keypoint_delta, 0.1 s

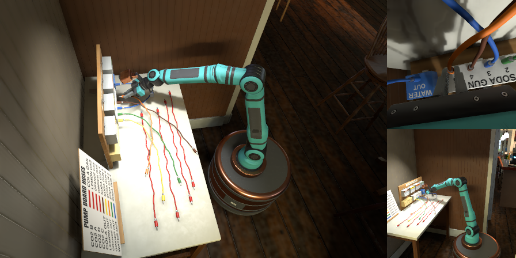R -271 1144 1042, -80 57 -19, 23 0 -97, 13. Camera 1229, 10 81 58, 99 -12 0

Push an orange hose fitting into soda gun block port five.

R493499499505503486500503512
